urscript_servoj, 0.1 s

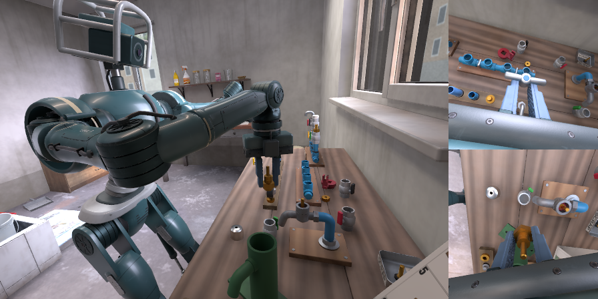R joints 88 18 -78 82 -93 101 -50, 502 -56 991, -1 -1 -100, 92 38 -1, 27. L joints 77 68 -62 132 -123 85 62, 476 265 1063, 71 3 -71, 4 -100 0, 16. Torso joints 373. Base. Camera 579 -536 1222, -35 89 -28, 94 34 -9
servoj([1.5422, 0.3195, -1.3652, 1.4231, -1.6240, 1.7707, -0.8682]) # right
rq_move(192) # right
servoj([1.3521, 1.1782, -1.0844, 2.2961, -2.1551, 1.4859, 1.0881]) # left
rq_move(218) # left
set_torso([0.373])
set_base([0.000, 0.000, 0.0000])

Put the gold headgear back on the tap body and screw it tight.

servoj([1.5692, 0.1724, -1.3865, 1.1319, -1.6563, 1.7406, -1.0908]) # right
rq_move(255) # right
servoj([1.3516, 1.1797, -1.0840, 2.2970, -2.1547, 1.4840, 1.0880]) # left
rq_move(255) # left
set_base([0.000, 0.000, -0.0001])
